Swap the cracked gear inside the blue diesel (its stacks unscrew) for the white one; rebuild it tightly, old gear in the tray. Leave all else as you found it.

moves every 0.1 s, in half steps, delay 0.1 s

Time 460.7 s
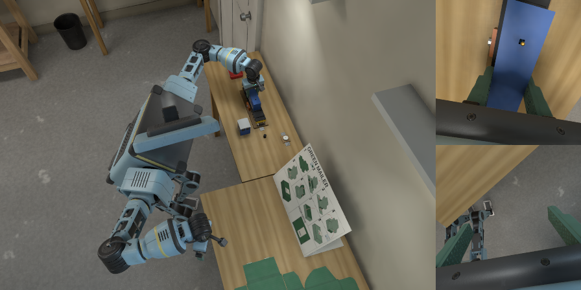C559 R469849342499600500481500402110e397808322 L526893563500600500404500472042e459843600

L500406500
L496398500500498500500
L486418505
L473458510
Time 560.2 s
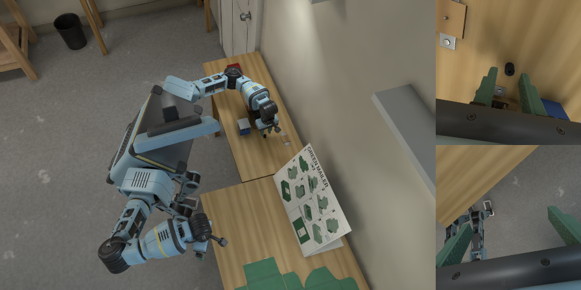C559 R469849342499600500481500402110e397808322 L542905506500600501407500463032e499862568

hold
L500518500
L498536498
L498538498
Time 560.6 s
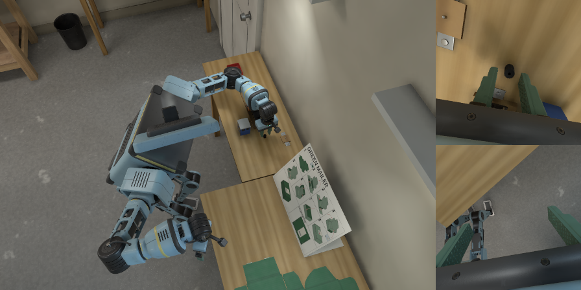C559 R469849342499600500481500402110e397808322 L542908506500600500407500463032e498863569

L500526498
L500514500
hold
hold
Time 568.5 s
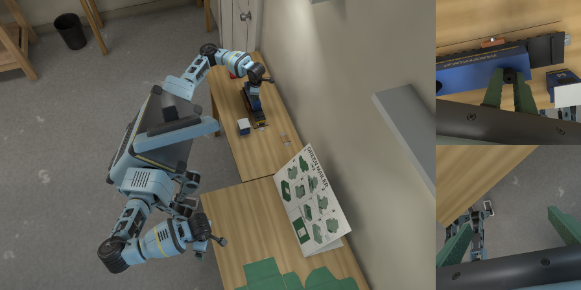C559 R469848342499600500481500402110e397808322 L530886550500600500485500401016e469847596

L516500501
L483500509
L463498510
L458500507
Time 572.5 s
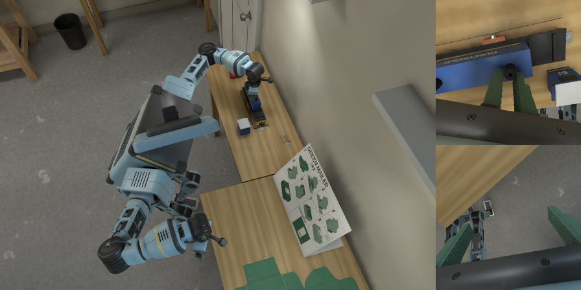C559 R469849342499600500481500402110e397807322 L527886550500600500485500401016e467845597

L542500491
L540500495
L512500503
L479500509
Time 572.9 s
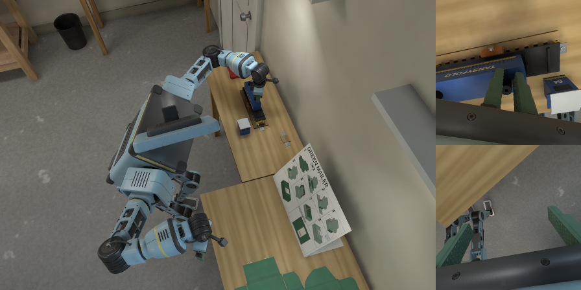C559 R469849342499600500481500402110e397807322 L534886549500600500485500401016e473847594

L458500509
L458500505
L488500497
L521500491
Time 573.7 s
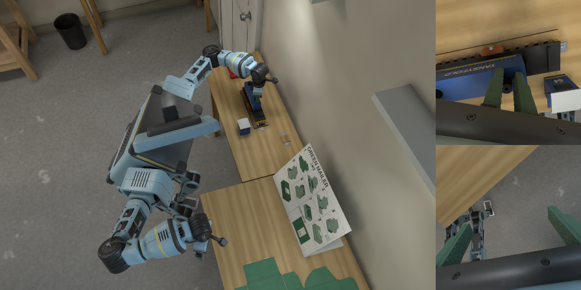C559 R469849342499600500481500402110e397807322 L533886549500600500485500401016e472848594

L478500503
hold
hold
hold
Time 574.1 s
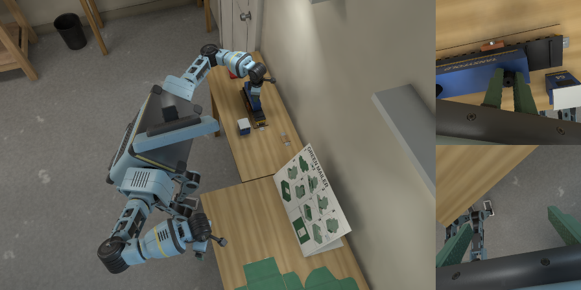C559 R469849342499600500481500402110e397807322 L530886550500600500484500401016e470847595

L500500500500500500484
hold
hold
hold
L500500500500526500500
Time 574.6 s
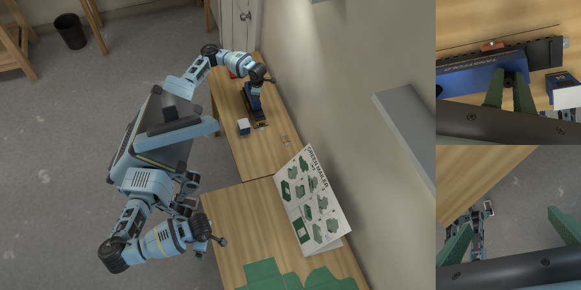C559 R469849342499600500481500402110e397807322 L530886550500600500485500401015e470847595

L500500500502572500500
L498500500502604500500
L498500500502616502500e502492500
L500500500502616500500
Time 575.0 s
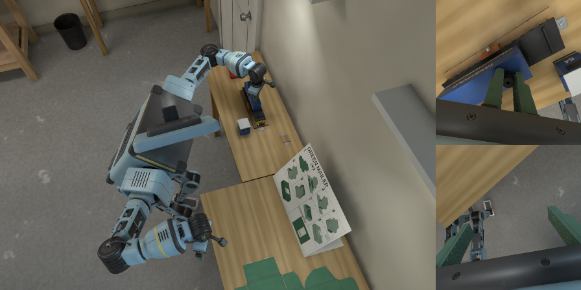C559 R469849342499600500481500402110e397807322 L530886550500600500444500417015e470847595

L500500498502618500500
L500500500502618500500
L500500500500618500500
L500500500500616500500
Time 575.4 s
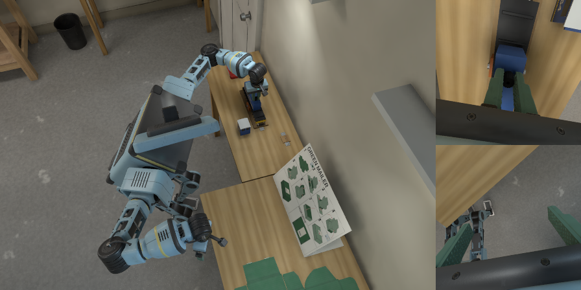C559 R469849342499600500481500402110e397807322 L530886550500600500401500488015e470846595

L500500500502616500500
L500500500502616500500
L500500500500618500500
L500500500500618500500
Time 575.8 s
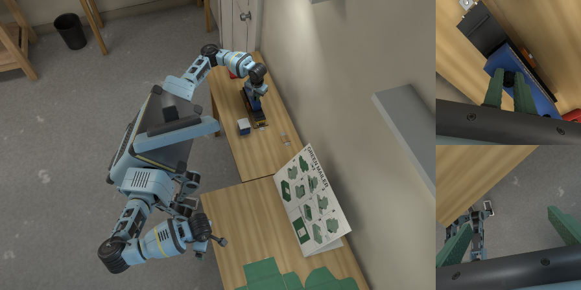C559 R469849342499600500481500402110e397807322 L530886550500600500425499567015e470847595

L500500500500616500500
L500500500500614500500e500494500
L500500500500578500500
L500500500500534500500
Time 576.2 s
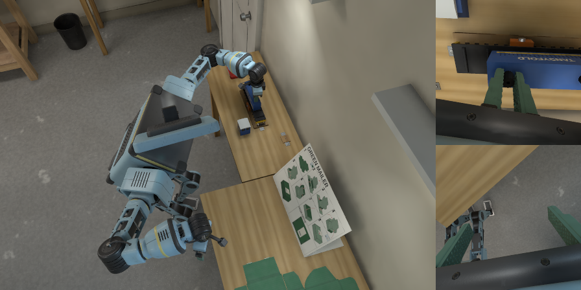C559 R469849342499600500481500402110e397807322 L530886550500600500501500600015e470847595

hold
hold
L500500498500500500540
L500500498500500500540
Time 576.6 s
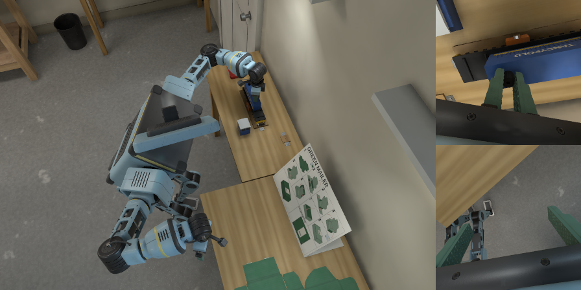C559 R469849342499600500481500402110e397807322 L530886550500600500515500599015e470846595

L500500500500500500540
L500500500500500500540
L500500500500500500530
hold
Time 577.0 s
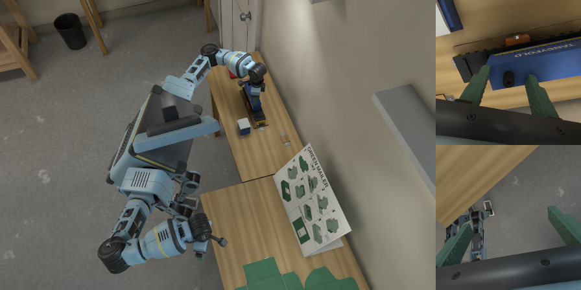C559 R469849342499600500481500402110e397807322 L530886550500600500515500599060e470846595

hold
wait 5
L500498500
L500478500500488500500
L500452498500472500500
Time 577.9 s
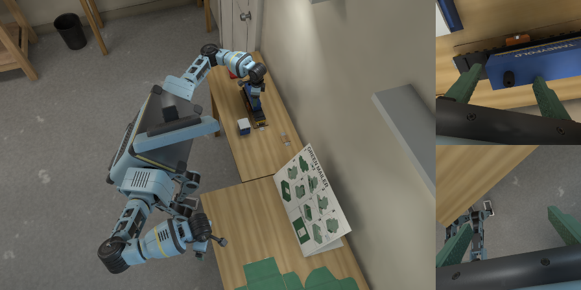C559 R469849342499600500481500402110e397807322 L530885550500600500515500599076e470846595

L497448492500444500500
L493458486500416500500
L488476477500402500500
L484490469500400500500
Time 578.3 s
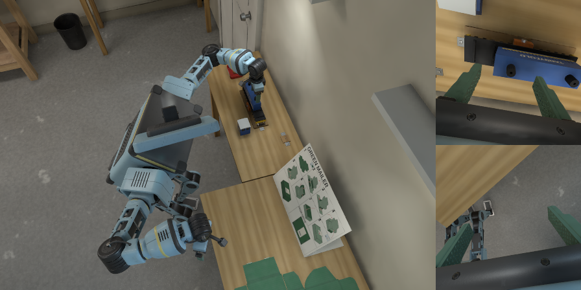C559 R469849342499600500481500402110e397807322 L529875547500600500467500595076e473846594

L477510455500404500500e510500495
L472526442498408500500e512502493
L470538434498410500500
L467546430498412500500
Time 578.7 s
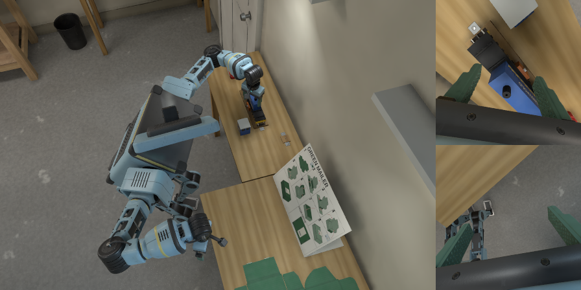C559 R469849342499600500481500402110e397808322 L524878537500600500414500551076e475846593

L465550428500414500500
L463550426500414500500
L465548426498416500500
L475534448498440500500
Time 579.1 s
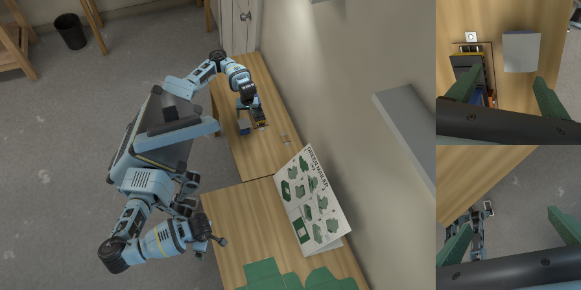C559 R469849342499600500481500402110e397807322 L516889522500600501400500491076e481851589

L488514477498472500500
hold
hold
hold
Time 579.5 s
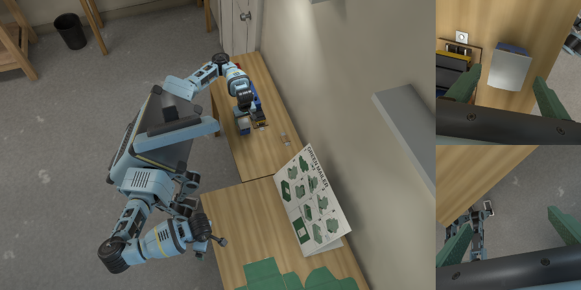C559 R469849342499600500481500402110e397807322 L513892517500600500404500471076e484854586

hold
L500524502e496502500
L500546502e492508503
L500560502500502500500e490514505
L500560500e492516503
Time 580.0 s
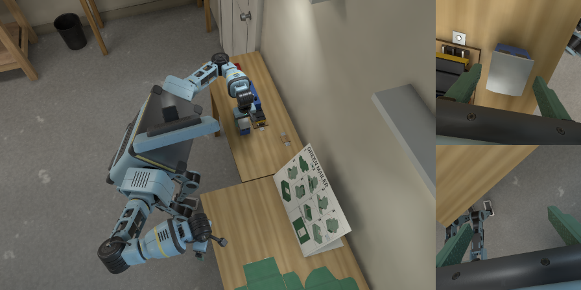C559 R469849342499600500481500402110e397807322 L514897517500600500404500471076e483854586

L500548500
L500532500
L500516500
hold
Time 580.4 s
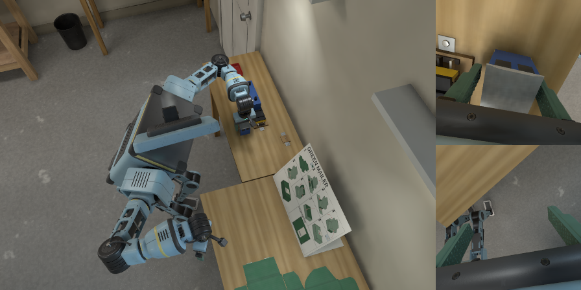C559 R469849342499600500481500402110e397808322 L513907517500600500404500472076e482857587

L500500500
hold
L500500500500500500475
hold
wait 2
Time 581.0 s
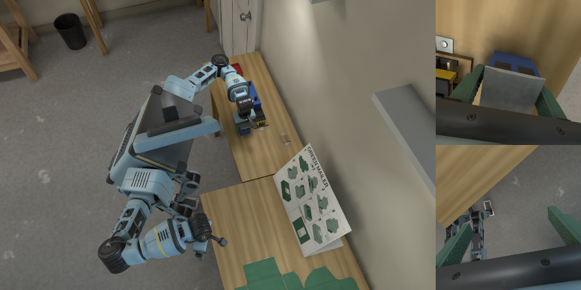C559 R469849342499600500481500402110e397808322 L514908517500600500404500472061e482858587

L500496500
L500478502
L504456504500500500493
L515434513500500500504
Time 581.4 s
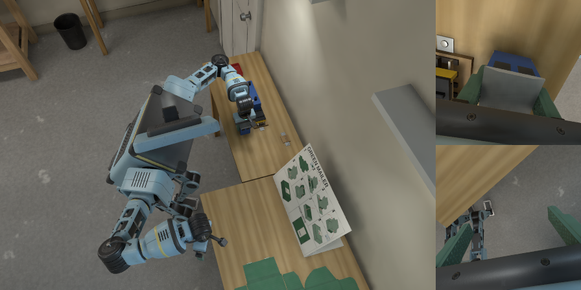C559 R469849342499600500481500402110e397808322 L514906517500600500404500472057e482857587

L526424524
L543434539
L558456552
L566478560
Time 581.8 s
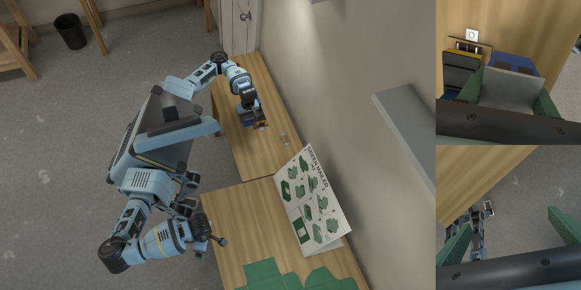C559 R469849342499600500481500402110e397808322 L519892522500600500404500472057e482852588

L566496562
L551510547
L532518530
L515514513
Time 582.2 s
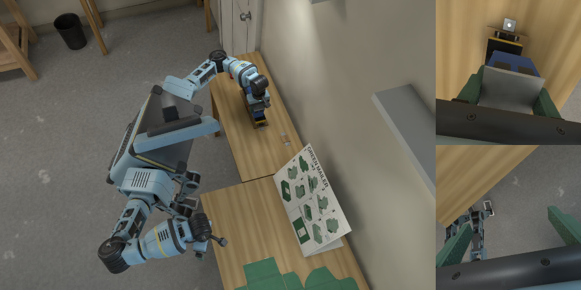C559 R469849342499600500481500402110e397808322 L532890534500600499404500472057e481851589

L504506504
hold
hold
L500502500
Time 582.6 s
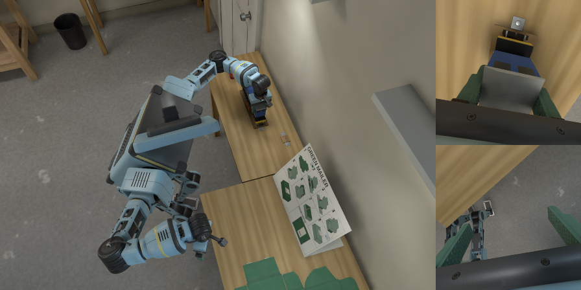C559 R469849342499600500481500402110e397808322 L534892535500600500404500472057e481852589

L500504500
L500510500
L500512500
L500514500
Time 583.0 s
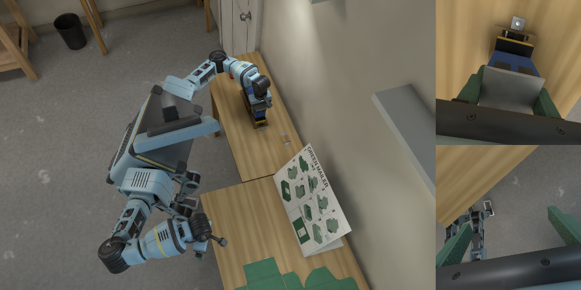C559 R469849342499600500481500402110e397808322 L534893536500600500404500472057e480852589

L500512500
L500508500
hold
hold
L500504500500500500523
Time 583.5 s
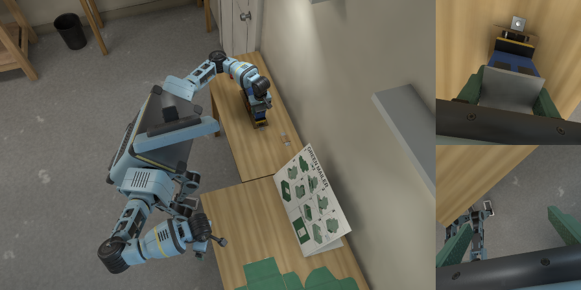C559 R469849342499600500481500402110e397808322 L534895535500600500404500472057e480852589

hold
hold
hold
L500484500
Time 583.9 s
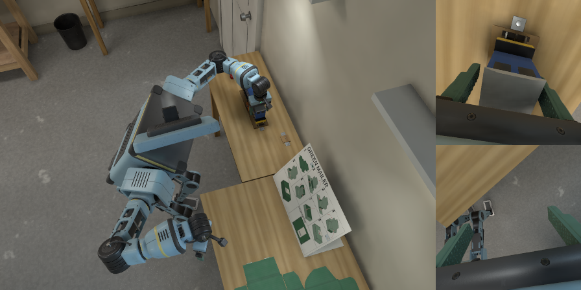C559 R469849342499600500481500402110e397808322 L534895536500600500404500472080e480853589

L500456500e506484498
L500428500e514476493
L498410500e519474489
L486412501e510476495
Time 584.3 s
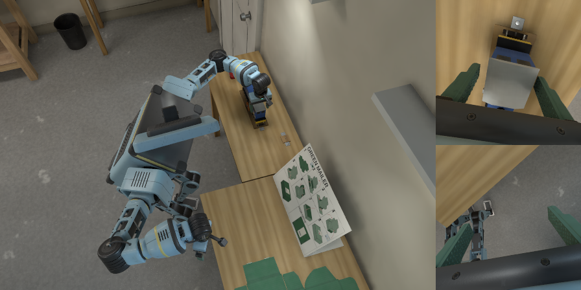C559 R469849342499600500481500402110e397807322 L534887536500600500404500472080e481850589

L468424502e498472502
L442440504e475464518
L418450505
L426466505
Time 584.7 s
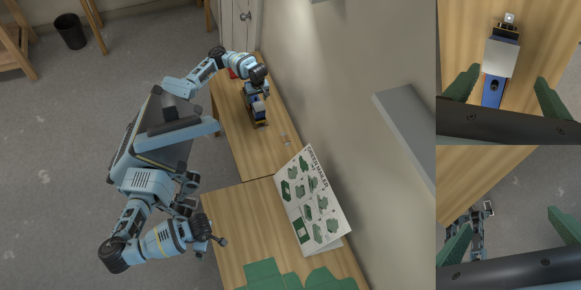C559 R469849342499600500481500402110e397807322 L528870536501600500404501472080e480844590

L462486502500498502500
hold
hold
hold
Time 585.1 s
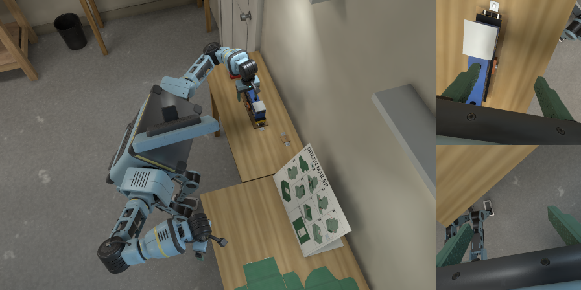C559 R469849342499600500481500402110e396807322 L518866536500600500404500471080e475841593

hold
hold
hold
hold
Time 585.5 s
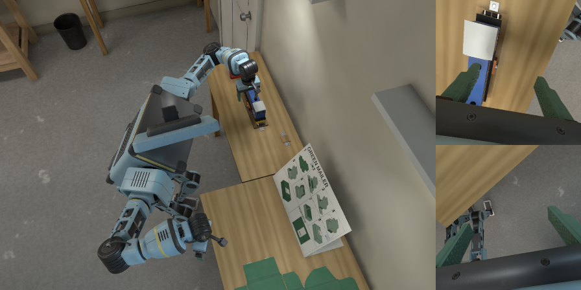C559 R469849342499600500481500402110e397807322 L518866536500600500404500471080e475841593

hold
hold
hold
hold
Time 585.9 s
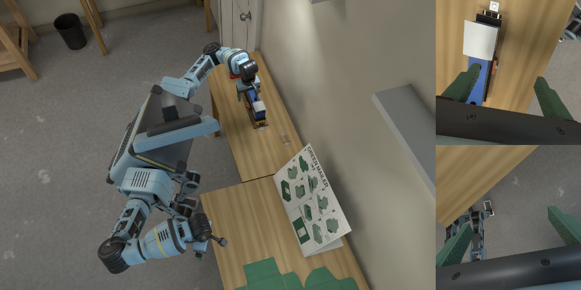C559 R469849342499600500481500402110e397807322 L518866536500600500404500471080e475841593

hold
hold
hold
hold
